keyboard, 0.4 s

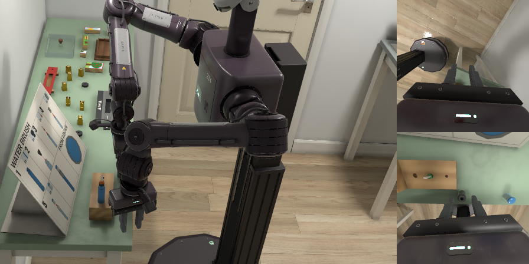R -114 1231 1441, 0 100 0, -19 0 98, 42. L -42 1078 1010, 0 100 0, -90 0 -43, 30. Base. Camera 1298, 7 60 80, 99 -12 0

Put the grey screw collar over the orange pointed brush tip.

R> d8 f3 s2 q17
